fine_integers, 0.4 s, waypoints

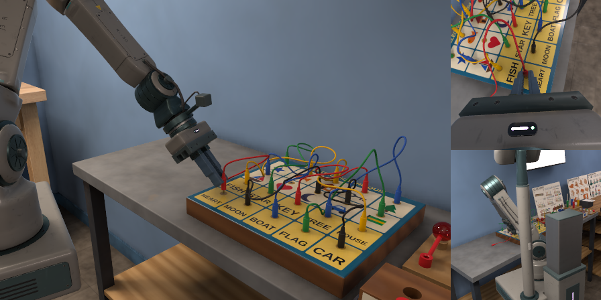R 463 -122 892, 35 -55 -76, -84 -55 0, 10. Base. Camera 96 -759 1222, 48 81 -34, 86 -51 0
46307,-12190,89204,23493,-12690,8675,959,0,0,0

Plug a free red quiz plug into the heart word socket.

46324,-12193,87766,23547,-12693,8573,41,-3,0,5
